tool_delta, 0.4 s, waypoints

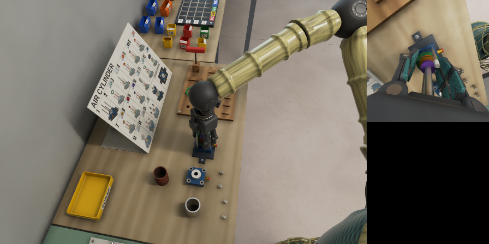R 19 851 511, 0 100 0, 56 0 -83, 52. Base. Camera 921, -5 83 56, 100 7 0

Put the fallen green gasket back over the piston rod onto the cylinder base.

R500500500500500500512 B500500500
